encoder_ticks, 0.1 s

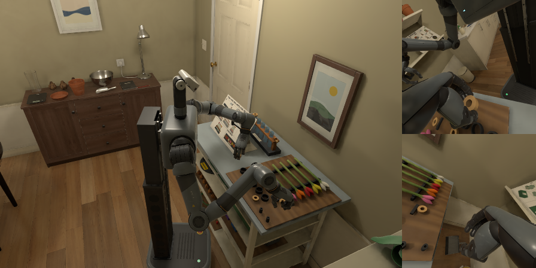R joints 11 35 0 125 30 -95 22, 534 -309 212, -2 0 -100, 100 1 -2, 25, tips 17 26 123, 25 67 125, 6 68 125, -13 40 67. L joints 26 61 -27 136 98 -81 -44, 377 105 180, 1 1 -100, 33 95 1, 30, tips 17 -24 123, 26 -70 125, 6 -70 125, -13 -42 56. Torso joints 732. Base. Camera 182 -1159 1186, -2 83 -56, 100 3 0
2178,2445,2047,3475,2387,963,2299,25,17,26,123,25,67,125,6,68,125,-13,40,67,2343,2740,1739,3590,3159,1125,1548,30,17,-24,123,26,-70,125,6,-70,125,-13,-42,56,732,0,0,2048

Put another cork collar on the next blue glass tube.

2179,2445,2046,3474,2387,963,2299,25,17,26,123,25,67,125,6,68,125,-13,40,66,2367,2758,1790,3530,3200,1107,1549,15,18,-38,120,25,-63,123,6,-62,122,-13,-42,56,732,0,0,2048
